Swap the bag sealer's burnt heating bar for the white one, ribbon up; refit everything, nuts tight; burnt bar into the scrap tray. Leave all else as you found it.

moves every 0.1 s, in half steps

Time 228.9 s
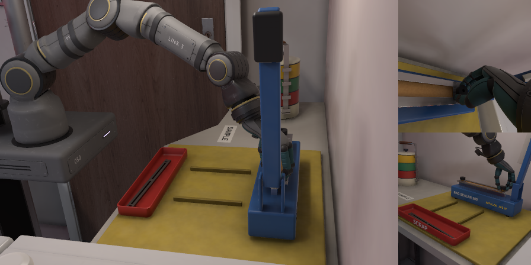C523 R529596421499600502556502417018t514525604i517556605m503554604e452528485

R501492496494620501500t502522492i500487496m501493498
R500494498496584501500t501513496i500493498m501496499
R500496498496520501500t500503499i500499500m500499499
R498496498498456500500t501500499i500502500m500501499
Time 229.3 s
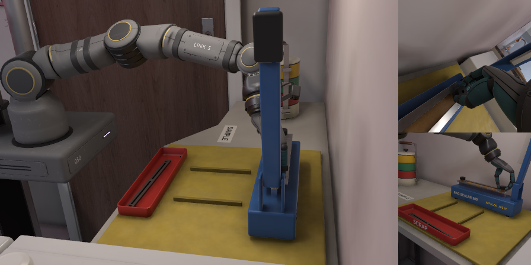C523 R530595420500600501507501400019t513523604i517555605m503554605e457542485

R498496498500406500500t501500499i500502500m500502499
R496500499500378500500t500500499i500503500m500503500
R496502501500366500500t499499500i500503500m500503500
R498502500500360500500t499498500i500504500m500503500
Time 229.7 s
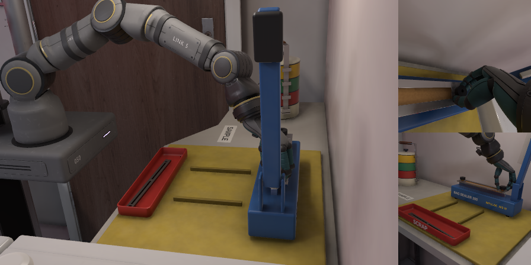C523 R529596420499600501563502423024t514521604i517558605m503557604e450526483

R502496502500358498500e436468360
R504494501499356496500t499501501i501500501m500499501
R504492501501364496500t499504501i501498501m500497501
R502492498503380495500i500497501
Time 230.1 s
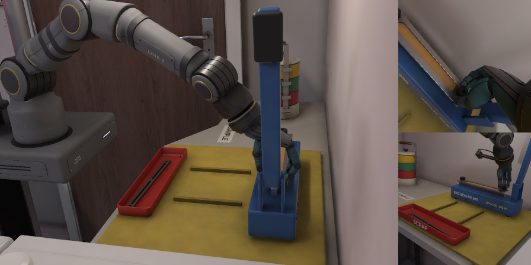C523 R529596421498600499600502494025t513520605i518560605m503558605e442524461

R499494496504448497500t500501500i500495500m500497500
R497496496502524498500t500511497i500495499m500498499
R498500498500590500500t499504499i500497500m500499500
R498500500500624500500i500499500
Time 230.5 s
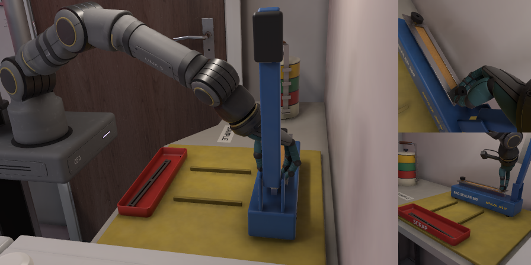C523 R529595421499600500600501499020t512522605i518556605m503555605e441525459

R498500498500638500500t501510497i499494498m500497499
R497500496500642498500t503517495i499488496m500494498
R499496494498644498500t504519494i499486495m501492497
R501492496496642499500i499485495
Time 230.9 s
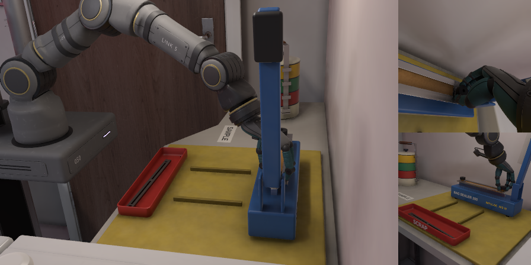C523 R529596421499600502569502427018t514524604i518556605m503555605e449524481

R502492498494632501500t502518494
R502492500494616501500t500518494i499487496m500495498
R500494500496588501500t500517495i499489497
R498494500496552499500t500515496i500491498m500497499
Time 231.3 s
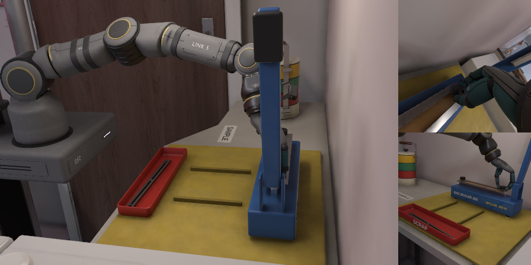C523 R530595420500600501511501401018t514523604i518554605m504554605e457542484

R498496500498522500500t501512497i500493498
Rt501508498i500495498m500498499
R498496498t501506498i499496498m500498499
Rt501504499i499497499m500499499
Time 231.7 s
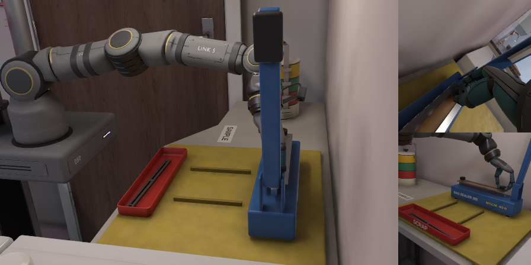C523 R530595421500600500496500400020t513523605i518555605m503555605e457546481

R498494498500494500500t501503500i500498500m500499500
R500494498500468500500t500502500i500499500
R500496500500436500500t500501500i501500500m500501500
R498498500502402500500t500500499i500502500m500502500e472406543
